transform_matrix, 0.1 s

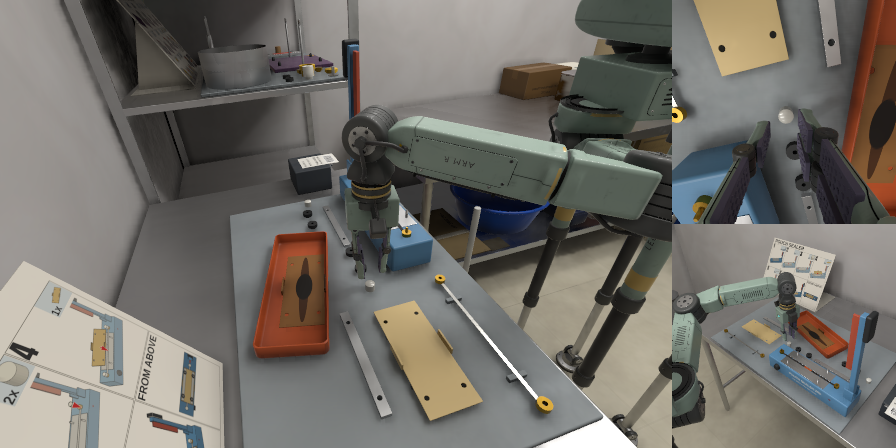R 698 194 873, 0 0 -100, 100 3 0, 28. Base. Camera 749 674 1281, 2 -84 -55, -100 2 -6
matrix: -0.026 1.000 0.003 0.698 1.000 0.026 0.001 0.194 0.001 0.003 -1.000 0.873; gripper: 0.028
base: 0.000 0.000 0.000

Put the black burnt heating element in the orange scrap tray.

matrix: 0.357 0.934 0.002 0.686 0.934 -0.357 0.000 0.182 0.001 0.002 -1.000 0.907
